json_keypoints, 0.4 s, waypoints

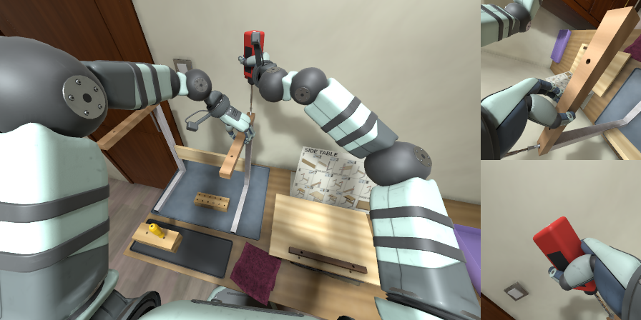R 685 52 666, 59 80 -10, 81 -59 3, 6, tips 16 28 100, 17 50 102, 3 43 101, -10 50 101. L 532 46 483, 28 -6 -96, 20 98 0, 25, tips 13 -21 104, 20 -59 105, 5 -59 105, -8 -36 47. Base. Head 6 48. Camera 135 8 822, 67 6 -74, 10 -100 0
{"right": {"points": [614.3, -44.3, 677.5, 674.8, 59.5, 665.6, 695.7, 44.1, 666.3], "thumb": [16.2, 27.7, 100.2], "index": [17.2, 49.9, 102.0], "middle": [3.2, 42.7, 100.8], "ring": [-10.2, 50.1, 101.0]}, "left": {"points": [498.2, 53.2, 598.1, 536.6, 68.4, 483.2, 527.6, 24.3, 483.1], "thumb": [13.0, -21.0, 104.3], "index": [20.0, -58.8, 105.2], "middle": [4.7, -58.6, 104.9], "ring": [-8.3, -35.8, 47.1]}, "base": [0.0, 0.0, 0.000], "head": [0.097, 0.835]}

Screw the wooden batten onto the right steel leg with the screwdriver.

{"right": {"points": [613.4, -44.5, 671.8, 676.2, 57.5, 659.5, 692.4, 45.6, 660.1], "thumb": [20.2, 61.6, 81.3], "index": [16.7, 28.2, 92.3], "middle": [3.8, 38.0, 98.4], "ring": [-10.0, 45.8, 99.9]}, "left": {"points": [497.9, 53.3, 598.8, 534.8, 61.4, 483.8, 528.7, 31.6, 483.8], "thumb": [13.9, -36.2, 99.8], "index": [19.1, -51.2, 103.8], "middle": [4.6, -50.6, 102.1], "ring": [-8.3, -35.6, 47.5]}, "base": [0.0, -0.2, 0.000]}
